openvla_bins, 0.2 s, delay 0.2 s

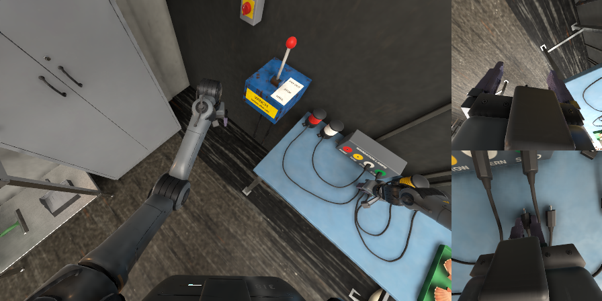R 693 188 780, 22 10 97, 76 60 -24, 18. L -54 -133 731, 0 37 93, 100 1 -1, 94. Base. Camera 812, 0 -37 -93

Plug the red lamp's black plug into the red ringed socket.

127 120 111 128 128 128 1 128 128 128 128 128 128 255 128 128 128
